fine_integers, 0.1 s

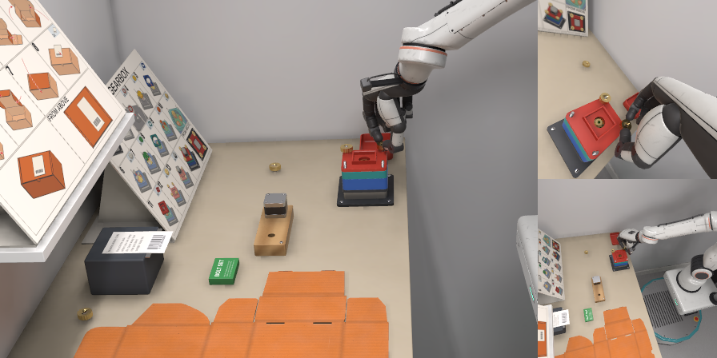R 432 -285 884, 1 -4 -100, 43 -90 4, 9, tips 25 43 154, 25 86 157, 9 62 105, -14 57 94, -30 56 84. Base. Camera 423 1433 1677, 13 -89 -44, -99 -11 -9
43232,-28489,88434,30277,6782,56,922,2456,4340,15422,2524,8622,15681,910,6161,10516,-1388,5713,9357,-3009,5590,8411,0,0,0

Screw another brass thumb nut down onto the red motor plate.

43150,-28463,88404,30775,3437,86,632,2488,4576,15318,2593,8503,15487,910,6161,10116,-1388,5713,8957,-3009,5590,8111,-2,0,-2
